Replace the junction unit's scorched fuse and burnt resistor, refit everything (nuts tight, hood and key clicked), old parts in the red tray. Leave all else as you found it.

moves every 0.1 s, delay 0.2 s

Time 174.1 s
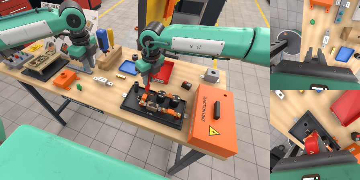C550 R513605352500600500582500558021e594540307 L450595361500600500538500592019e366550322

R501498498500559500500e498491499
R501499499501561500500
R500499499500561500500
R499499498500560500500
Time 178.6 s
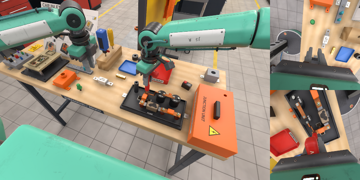C550 R513606352501600500446500416021e589526305 L450595362500600500538500592019e366550322

R500499498499439502500
R500499498499439502500
R500499497500439501500
R500499498500439501500
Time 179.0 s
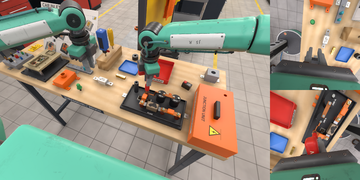C550 R513606352500600500531500405021e592531306 L450595362500600500538500592019e366550322

R500499498499440501500e500509502
R501498498499440501500
R501498498500439501500
R500499499500439501500
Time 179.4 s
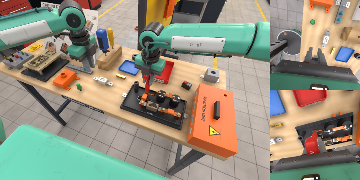C550 R513606352500600500593500464021e593536307 L450595362500600500538500592019e366550322

R500498499500443500500
R500493499500463500500
R500489499500490501500
R500490498500523501500
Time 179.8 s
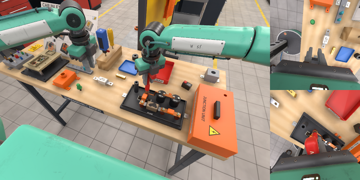C550 R513606352500600500588500548021e594540307 L450595362500600500538500592019e366550322

R501496498500547500500e498490499
R501499498500558499500
R500498498500560499500
R500499498501561500500
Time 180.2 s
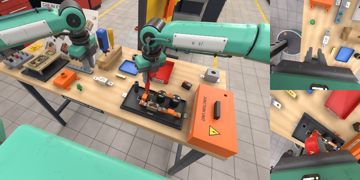C550 R513603352500600500596501528021e594537306 L450595362500600500538500592019e366550322

R500498499501561500500e496490499
R500498499500561500500
R500498498500561500500
R500498498501561500500e495489499
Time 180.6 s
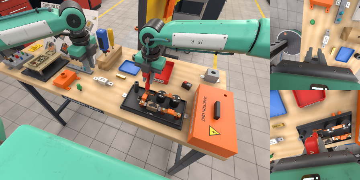C550 R513603351500600500582500443021e593533306 L450595362500600500538500592019e366550322

R500499499501560500500
R500499499500560500500
R500499499500561500500e493486498
R501498500501561500500
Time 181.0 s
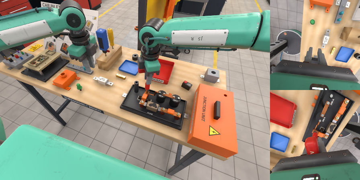C550 R513603352500600500508500400021e591528305 L450595362500600500538500592019e366550322

R501498499501561500500
R501498499500561500500
R501498499500561500500e489485498
R501499499500561500500
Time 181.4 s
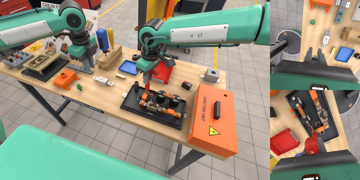C550 R513603352500600500427500431021e589522304 L450595362500600500538500592019e367550322

R501498499500561499500
R502498499500561499500
R502498499500560500500e486482495
R501499498501560500500
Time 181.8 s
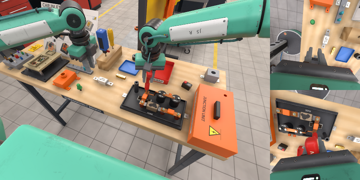C550 R513603352500600500403500525021e584514302 L450595362500600500538500592019e367550322

R501498498501561499500
R501498498500561499500
R502498499500557500500
R501501499500536500500
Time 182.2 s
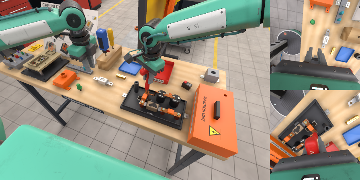C550 R513603352500600500448500585021e579507300 L450595362500600500538500592019e366550322

R501503498
R501505499500502500500
R501506499
hold
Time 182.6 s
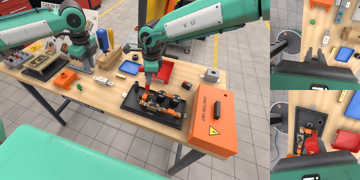C550 R513604352500600500500500600021e574503299 L450595362500600500538500592019e367550322

hold
hold
R500498498500475501500
R500499498500451501500
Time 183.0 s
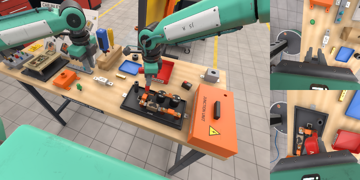C550 R513606352500600500500500600021e574503299 L450595362500600500538500592019e367550322

R499499498500440501500
R499499498500439501500
R499499498499439501500
R499499498499439501500
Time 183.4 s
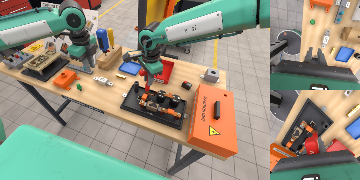C550 R513606352501600500446500584021e579508301 L450595362500600500538500592019e366550322

R499499498499439501500e511520506
R499499498499439502500
R499499498499440502500
R499499497500440501500
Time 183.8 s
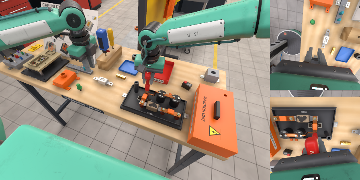C550 R513606352501600500401501511021e584516303 L450595362500600500538500592019e366550322

R499499497500439501500
R499498497499439501500e507516503
R500498498499439501500
R500498497499439501500
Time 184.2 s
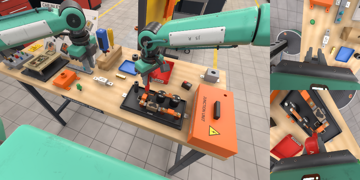C550 R513606352501600500437501422021e589525305 L450595362500600500538500592019e366550322

R500499497499439502500
R500499497499439501500e503514503
R500499498499439501500
R500499498499439501500
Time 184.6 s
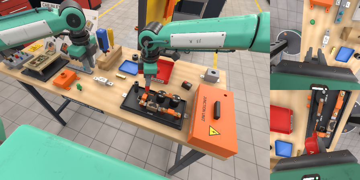C550 R513606352500600500510500400021e591530306 L450595361500600500538500592019e366550322

R500499498499439501500
R500499498500439501500e501510502
R501498498500440501500
R501498499500440501500
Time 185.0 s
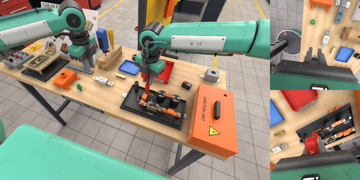C550 R513606352500600500584500445021e593535306 L450595362500600500538500592019e366550322

R500498499500439500500
R500498499500443500500
R500493499500464501500
R500489499500490501500
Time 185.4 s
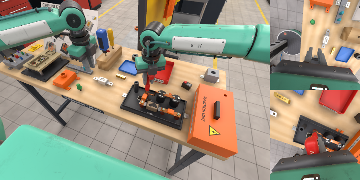C550 R513606352500600500592500540021e594539307 L450595362500600500538500592019e366550322

R500490498500522500500e498491499
R501496498500547500500e496491500
R501498499500559500500e496491500
R501499498500561500500
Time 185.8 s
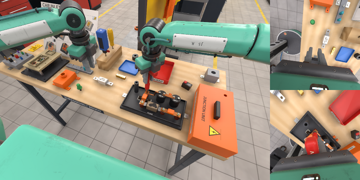C550 R513603352500600500588500547021e594537306 L450595362500600500538500592019e366550322

R500498498500561500500
R500498498500560500500
R500498498500560500500e495489499
R500499499501561500500
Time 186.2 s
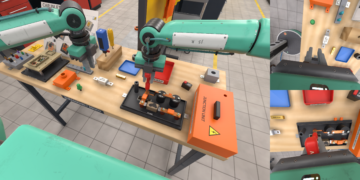C550 R513603351500600500593500462021e593534306 L450596362500600500538500592019e366550322

R500498499501561500500
R500499499500561500500e493488499
R500498499500561500500
R500498499500561500500
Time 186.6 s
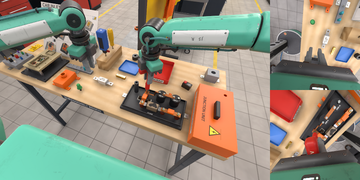C550 R513603352500600500529500404021e592529305 L450595362500600500538500592019e367550322

R501498499500560500500
R501499499500560500500e491486498
R501499499501561499500
R501498499500561499500
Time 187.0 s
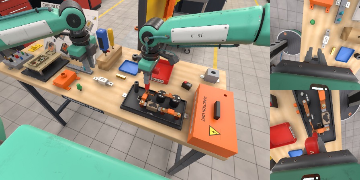C550 R513603352499600499436499423021e589521304 L450595362500600500538500592019e367550322

R501498499500561500500
R501498500501561500500
R502499499501561499500e485482496
R501498498500561500500
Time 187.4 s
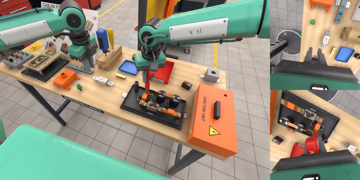C550 R513603352499600500400499491021e586516303 L450595362500600500538500592019e367550322

R501498498500561500500
R502499499500560500500e482483495
R502499499500560499500
R502498498500557499500
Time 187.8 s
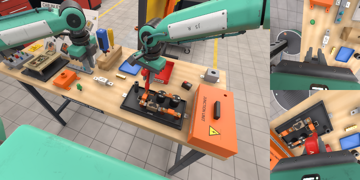C550 R513603352499600500431500572021e580508301 L450595362500600500538500592019e367550322

R501500498500536500500
R501503499500514500500
R501506499500502500500
R501506498
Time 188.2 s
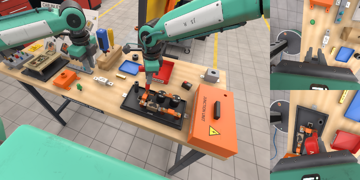C550 R513603352500600500498500600021e573501298 L450595362500600500538500592019e367550322

R501503498
hold
hold
hold
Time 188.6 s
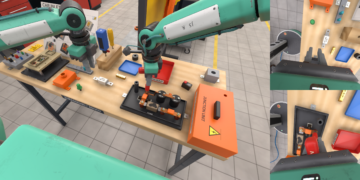C550 R513606352500600500500500600021e572502298 L450595362500600500538500592019e367550322

R500498499500476501500
R500498499500451501500
R499499499500440501500
R499499498500439501500
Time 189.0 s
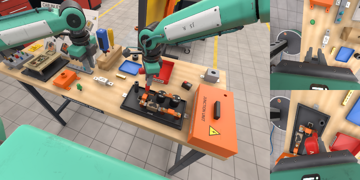C550 R514606352500600500477500597021e574503299 L450595362500600500538500592019e367550322

R499499498499439501500
R499499498499439501500
R499499498499440501500e512520506
R499499497499440502500
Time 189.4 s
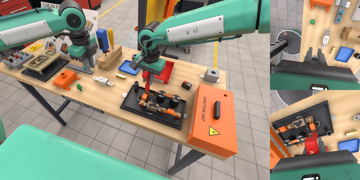C550 R513606352501600500410501543021e581512302 L450595362500600500538500592019e366550322

R499499497499439502500
R499499497499439501500
R499499497500439501500e507517504
R500499497499439501500
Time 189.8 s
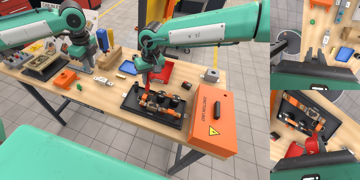C550 R513606352501600500415500448021e587521304 L450595361500600500538500592019e366550322

R500498497499439501500
R500499497499439501500
R500499497499439501500e505515503
R500499497499439501500
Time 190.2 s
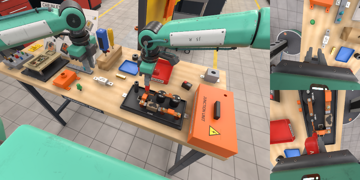C550 R513606352501600500476500403021e590526305 L450595361500600500538500592019e366550322

R500499497499439501500
R500499498499439501500
R500499498499440501500e502512502
R500499498499440501500
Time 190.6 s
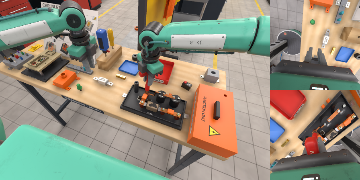C550 R513606352501600501561500421021e592531306 L450596362500600500538500592019e366550322

R500499498499439501500
R501498498499439501500
R501498499500439500500
R500498499500443500500e500506501
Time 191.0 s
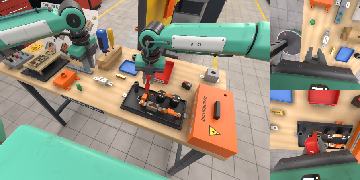C550 R513605352500600500600500497021e594536306 L450595362500600500538500592019e366550322

R500493499500464500500
R500489499500490501500
R501490498500522501500
R501495498500547500500
